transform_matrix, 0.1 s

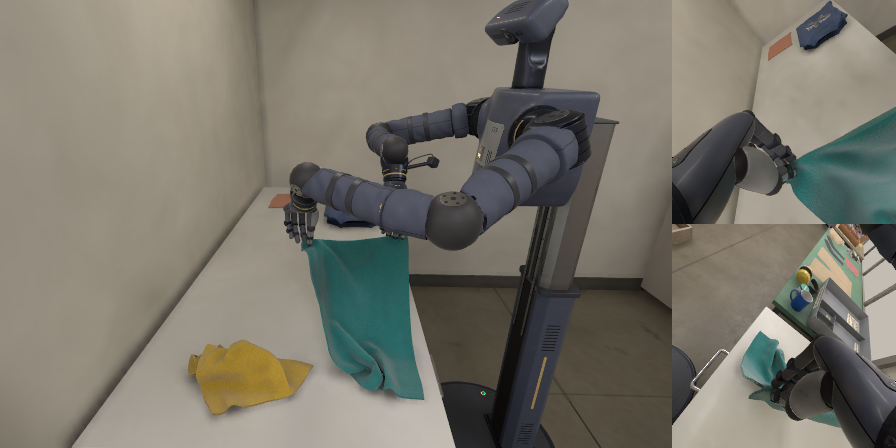R 348 96 1094, 0 -8 -100, -3 100 -8, 0, tips 16 34 124, 22 48 125, 3 47 125, -13 47 122, -28 49 109. L 583 129 1094, 0 -8 -100, -28 96 -8, 0, tips 15 -34 124, 21 -50 125, 5 -48 125, -13 -47 122, -27 -49 109. Base. Camera 479 995 1487, 4 -93 -38, -100 -4 0
right matrix: -1.000 -0.026 0.003 0.348 -0.027 0.997 -0.078 0.096 -0.001 -0.078 -0.997 1.094; gripper: 0.000; thumb: 0.016 0.034 0.124; index: 0.022 0.048 0.125; middle: 0.003 0.047 0.125; ring: -0.013 0.047 0.122; little: -0.028 0.049 0.109
left matrix: -0.961 -0.277 0.003 0.583 -0.277 0.958 -0.079 0.129 0.019 -0.077 -0.997 1.094; gripper: 0.000; thumb: 0.015 -0.034 0.124; index: 0.021 -0.050 0.125; middle: 0.005 -0.048 0.125; ring: -0.013 -0.047 0.122; little: -0.027 -0.049 0.109
base: 0.000 0.000 0.000

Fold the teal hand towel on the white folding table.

right matrix: -1.000 -0.018 -0.001 0.347 -0.018 0.994 -0.105 0.086 0.003 -0.105 -0.994 1.130; thumb: 0.021 0.078 0.099; index: 0.017 0.023 0.111; middle: 0.006 0.034 0.117
left matrix: -0.976 -0.218 0.003 0.585 -0.217 0.971 -0.105 0.113 0.020 -0.103 -0.995 1.131; thumb: 0.021 -0.080 0.098; index: 0.018 -0.023 0.111; middle: 0.005 -0.036 0.118; ring: -0.012 -0.048 0.122
